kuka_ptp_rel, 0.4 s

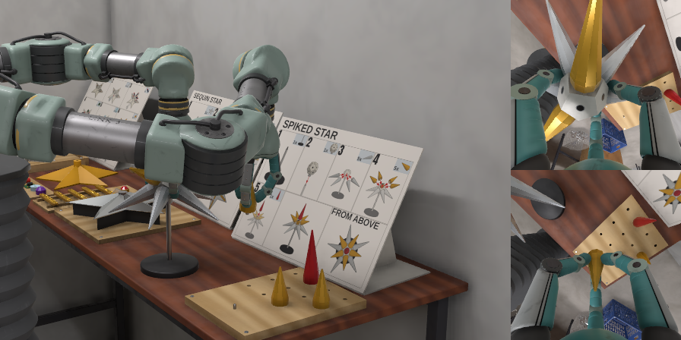R joints 72 54 -57 95 -134 121 -99, 522 -317 186, 8 20 -98, 12 -97 -19, 18, tips 0 -17 146, 15 8 146, -15 9 146. L joints 92 -6 -92 66 -122 108 23, 522 -105 158, 0 0 -100, 97 -25 0, 59, tips 0 28 146, 52 -29 146, -22 -12 146. Torso joints 382. Base. Camera -465 -1342 595, 68 69 -25, 72 -70 0

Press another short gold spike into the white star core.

R: PTP_REL {A1 -10.88, A2 2.16, A3 13.68, A4 5.88, A5 11.90, A6 -11.17, A7 3.77}
R: GRIP(17.6)
L: PTP_REL {A1 -0.01, A2 0.03, A3 0.00, A4 -0.06, A5 0.02, A6 -0.02, A7 -0.08}
L: GRIP(122.4)
L: SET_thumb({thumb_x 0.0, thumb_y 35.5, thumb_z 1.4})
L: SET_index({index_x 20.4, index_y -12.7, index_z 0.1})
L: SET_middle({middle_x -32.5, middle_y -19.0, middle_z 0.3})
